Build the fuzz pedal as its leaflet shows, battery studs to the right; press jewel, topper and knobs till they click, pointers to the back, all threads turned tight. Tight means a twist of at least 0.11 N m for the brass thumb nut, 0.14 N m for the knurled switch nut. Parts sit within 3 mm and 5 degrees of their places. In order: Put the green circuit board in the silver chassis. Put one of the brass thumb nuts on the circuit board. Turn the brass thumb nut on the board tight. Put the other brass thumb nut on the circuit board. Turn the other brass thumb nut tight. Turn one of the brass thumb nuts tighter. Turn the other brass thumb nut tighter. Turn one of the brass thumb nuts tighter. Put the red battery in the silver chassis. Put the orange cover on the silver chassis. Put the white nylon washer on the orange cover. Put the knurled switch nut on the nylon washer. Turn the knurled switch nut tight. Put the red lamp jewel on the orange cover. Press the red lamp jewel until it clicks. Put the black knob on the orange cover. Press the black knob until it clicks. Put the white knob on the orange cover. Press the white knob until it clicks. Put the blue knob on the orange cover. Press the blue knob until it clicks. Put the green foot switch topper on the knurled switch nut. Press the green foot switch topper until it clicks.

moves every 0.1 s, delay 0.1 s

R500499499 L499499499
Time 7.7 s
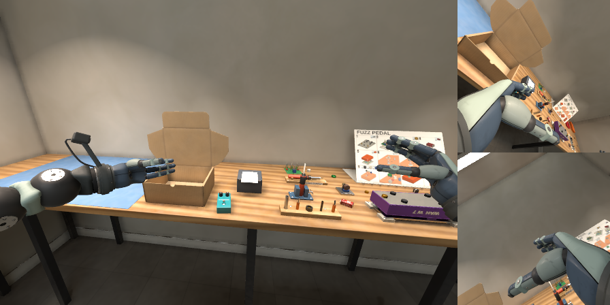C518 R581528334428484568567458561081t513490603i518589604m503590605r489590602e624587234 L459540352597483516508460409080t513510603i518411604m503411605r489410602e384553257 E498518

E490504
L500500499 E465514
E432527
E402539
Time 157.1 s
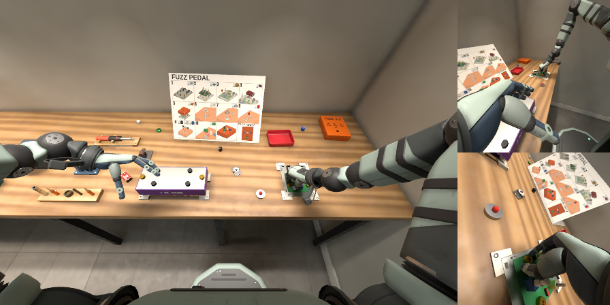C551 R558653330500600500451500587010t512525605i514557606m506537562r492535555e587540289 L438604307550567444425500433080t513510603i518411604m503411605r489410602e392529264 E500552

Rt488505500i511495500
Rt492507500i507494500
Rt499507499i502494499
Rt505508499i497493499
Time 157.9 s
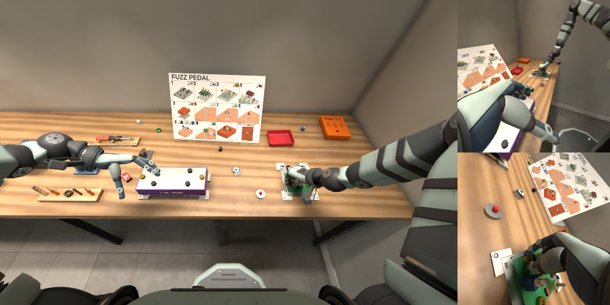C551 R558653330500600500451500587000t503533604i521549606m506537562r492535555e587540289 L438604307550567444425500433080t513510603i518411604m503411605r489410602e392529264 E500552

Rt507504499i496497498
Rt508504498i496497498
Rt508505498i496496498
Rt508505498i496495498
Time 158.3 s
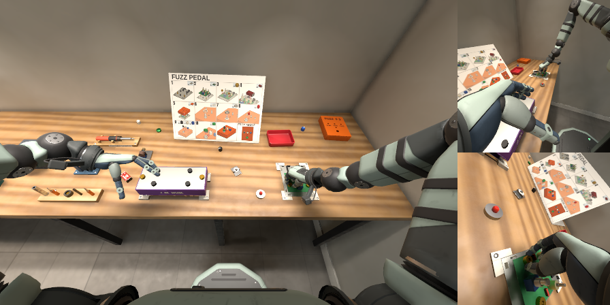C551 R558653330500600500451500587002t507530604i517552606m506537562r492535555e587540289 L438604307550567444425500433080t513510603i518411604m503411605r489410602e392529264 E500552

Rt508506498
hold
Rt503499500i499501500
Rt502496500i499505500
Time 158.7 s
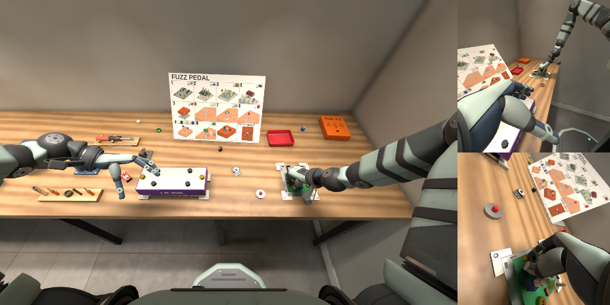C551 R559653330500600500451500587004t512528605i513553605m506537562r492535555e587540289 L438604307549567444425500433080t513510603i518411604m503411605r489410602e392529264 E500552

Rt501496500i499505500
Rt497497500i502503500
Rt492500500i508500500
Rt488504500i511496500
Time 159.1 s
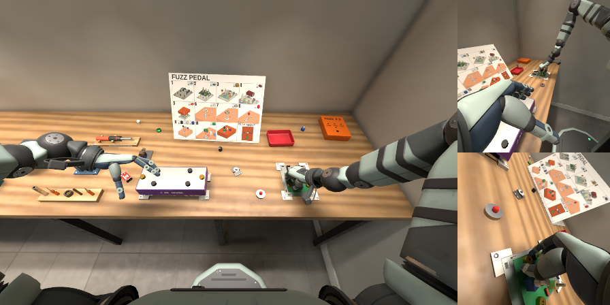C551 R558653330500600500451500587010t510525605i516557606m506537562r492535555e587540289 L438604307550567444425500433080t513510603i518411604m503411605r489410602e392529264 E500552

Rt490506500i510494500
Rt496507500i504494500
Rt502508499i498493499
Rt506509499i495492499
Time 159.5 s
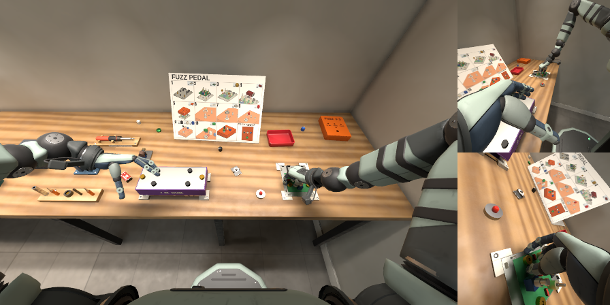C551 R559653330500600500451500587000t502533605i523549605m506537562r492535555e587540289 L438604307550567444425500433080t513510603i518411604m503411605r489410602e392529264 E500552

Rt507505500
Rt506504500i497496499
Rt506504499i497497498
Rt507504499i497497498
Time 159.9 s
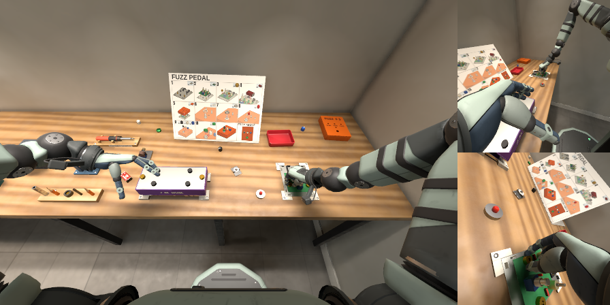C551 R558653330500600500451500587000t504532605i521549606m506537562r492535555e587540289 L438604307550567444425500433080t513510603i518411604m503411605r489410602e392529264 E500552

Rt508504498i496497498
Rt508504498i496496498
Rt508505498i496496498
Rt507506498i496495498
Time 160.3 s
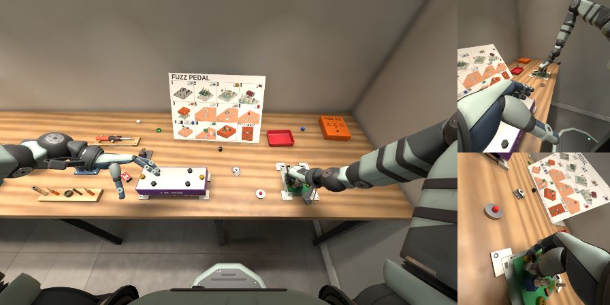C551 R558653330500600500451500587002t509529605i516552605m506537562r492535555e587540289 L438604307550567444425500433080t513510603i518411604m503411605r489410602e392529264 E500552

Rt506507498
Rt504500499i498501500
Rt503497499i499503500
Rt502496500i499505500
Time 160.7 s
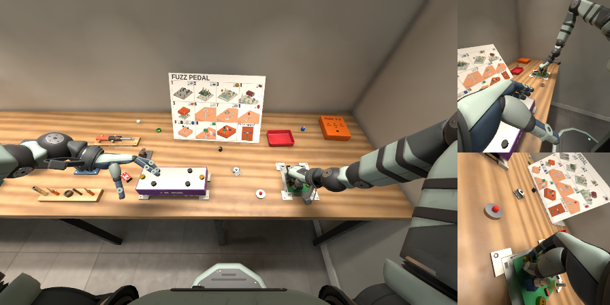C551 R558653330500600500451500587006t513527604i513554605m506537562r492535555e587540289 L438604307550567444425500433080t513510603i518411604m503411605r489410602e392529264 E500552

Rt499497500i501504500
Rt493499500i506501500
Rt489502500i510497500
Rt488505500i510495500
